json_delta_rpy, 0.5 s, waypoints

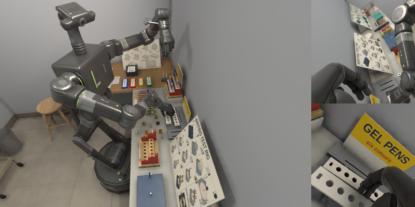R 437 133 54, 2 1 -100, 94 34 2, 32, tips 15 24 124, 24 71 125, 6 70 125, -10 42 57, -22 41 51. L 397 220 487, 0 -5 -100, -48 88 -4, 13, tips 15 -33 125, 23 -61 126, 6 -61 125, -10 -40 66, -21 -39 60. Base. Camera 599 -689 928, -21 71 -67, 97 25 -4

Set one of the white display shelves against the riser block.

{"right": {"position": {"x": -9.3, "y": -43.7, "z": 60.0}, "grip": 0.18, "thumb": {"thumb_x": 1.3, "thumb_y": 11.1, "thumb_z": -2.5}, "index": {"index_x": -0.6, "index_y": -4.7, "index_z": -0.9}, "middle": {"middle_x": -0.2, "middle_y": -5.6, "middle_z": -1.8}, "ring": {"ring_x": -0.3, "ring_y": 0.0, "ring_z": 0.1}, "little": {"little_x": 0.5, "little_y": -0.3, "little_z": 0.0}}, "left": {"position": {"x": 0.5, "y": -0.6, "z": -0.1}, "rotation": {"roll": 0.1, "pitch": 0.0, "yaw": 0.0}, "grip": 0.15, "thumb": {"thumb_x": 0.0, "thumb_y": -0.1, "thumb_z": 0.0}, "index": {"index_x": 0.0, "index_y": 0.1, "index_z": 0.0}, "middle": {"middle_x": 0.0, "middle_y": -0.6, "middle_z": 0.0}, "ring": {"ring_x": -0.1, "ring_y": -0.6, "ring_z": -0.6}, "little": {"little_x": 0.3, "little_y": 0.0, "little_z": 0.0}}, "base": {"forward": 0.2, "left": 0.1, "turn_left": 0.0}}
